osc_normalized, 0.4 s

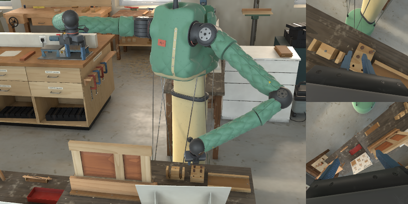R 641 -296 675, 0 0 -100, 0 100 0, 110. L 467 355 96, -39 -33 -86, -63 77 -1, 30. Base. Camera 1813 1067 1231, -73 -53 -44, -57 82 -4

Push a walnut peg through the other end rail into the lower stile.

[0.000, 0.002, 0.000, 0.000, 0.000, 0.000, -1.00, -0.030, 0.044, -0.078, -0.050, 0.064, 0.012, 0.45, 0.000, 0.000, 0.000]
